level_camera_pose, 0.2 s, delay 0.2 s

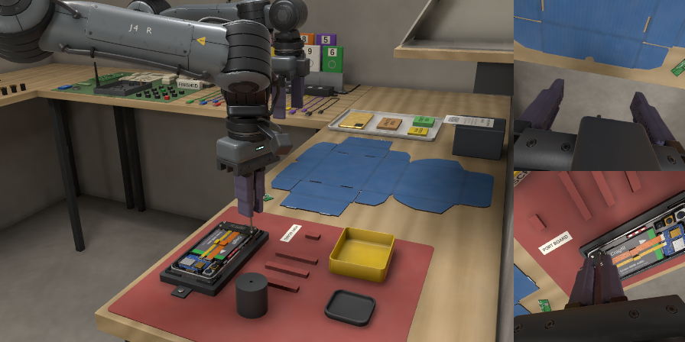R -19 353 725, 0 100 0, -71 0 -70, 12. L 66 286 1100, 0 100 0, -45 0 -89, 94. Base. Camera 426, -1 37 93, 100 2 0
R495588431500600500429500430012 L517571525500600500455500411094 B500500500

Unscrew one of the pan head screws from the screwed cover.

R495589431500600500444500417000
